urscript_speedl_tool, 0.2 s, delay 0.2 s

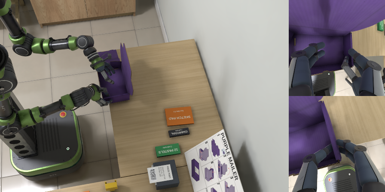R -160 1606 845, 58 81 6, 3 6 -100, 5, tips 0 -14 144, 12 6 146, -12 10 146. L -143 1528 943, 56 80 -21, 10 -32 -94, 60, tips 0 39 145, 12 -38 147, -12 -38 147. Base. Camera 2434, 2 88 48, 100 -2 0

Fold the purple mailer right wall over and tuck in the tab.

speedl(in_tool([0.000, 0.000, 0.000, 0.00, 0.00, 0.00]), a=5) # right
rq_move(255) # right
set_thumb([0.000, -0.018, 0.008]) # right
set_index([0.000, 0.011, 0.005]) # right
set_middle([0.000, 0.013, 0.006]) # right
speedl(in_tool([0.001, -0.036, -0.019, 0.02, 0.06, 0.00]), a=5) # left
rq_move(137) # left
set_thumb([0.000, -0.012, 0.001]) # left
set_index([0.000, 0.013, 0.000]) # left
set_middle([0.000, 0.015, 0.001]) # left
set_base([0.000, 0.000, 0.00])
